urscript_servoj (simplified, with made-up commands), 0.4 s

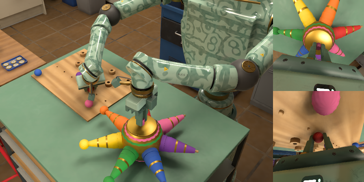R joints 76 36 -89 72 112 -131 -158, 497 -355 885, -24 -48 -84, 90 -45 0, 31. L joints 85 3 -71 56 112 -122 11, 574 25 1013, 1 -1 -100, -99 -16 -1, 16. Torso joints 355. Base. Camera 1050 468 1700, -54 -53 -65, -69 72 -2
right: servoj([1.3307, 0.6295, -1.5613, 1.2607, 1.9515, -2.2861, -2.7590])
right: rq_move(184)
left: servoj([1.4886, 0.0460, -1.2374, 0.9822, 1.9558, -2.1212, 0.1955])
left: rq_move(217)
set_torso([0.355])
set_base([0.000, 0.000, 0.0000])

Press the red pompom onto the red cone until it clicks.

right: servoj([1.3669, 0.6639, -1.5657, 1.3349, 1.9934, -2.3106, -2.7083])
right: rq_move(207)
left: servoj([1.4829, 0.0438, -1.2380, 0.9795, 1.9483, -2.1151, 0.1874])
left: rq_move(255)
set_base([0.000, 0.000, -0.0002])
